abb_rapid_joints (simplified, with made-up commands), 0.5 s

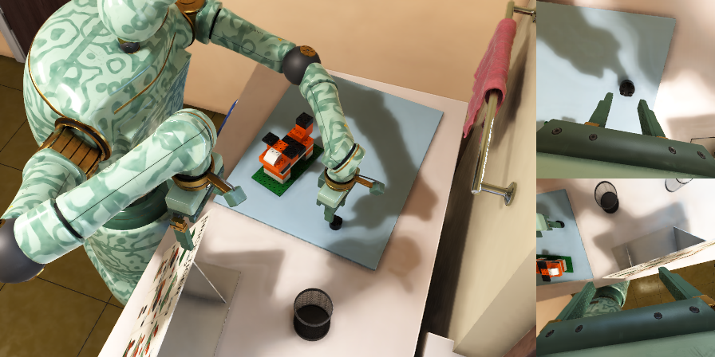R joints 159 55 -107 111 -102 129 -171, 442 -266 1052, 0 0 -100, 0 -100 0, 110. L joints 93 6 -77 66 110 -115 -96, 612 15 756, -1 0 -100, -20 -98 0, 44. Torso joints 154. Base. Camera 757 -677 1868, -24 53 -82, 92 38 -2
T_ROB_R: MoveAbsJ [158.6,55.2,-107.3,111.5,-101.5,129.3,-170.6], v10, fine, tool0;
T_ROB_R: g_MoveTo 110.0;
T_ROB_L: MoveAbsJ [93.1,5.6,-77.1,65.7,110.2,-115.4,-95.6], v10, fine, tool0;
T_ROB_L: g_MoveTo 43.8;
Set_torso [154.4];
Set_base [0.0,0.0,0.0];

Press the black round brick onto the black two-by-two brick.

T_ROB_R: MoveAbsJ [158.5,55.2,-107.3,111.4,-101.5,129.3,-170.6], v10, fine, tool0;
T_ROB_L: MoveAbsJ [91.5,2.8,-76.6,60.0,106.3,-112.8,-99.8], v50, fine, tool0;
Set_base [0.1,0.1,0.0];
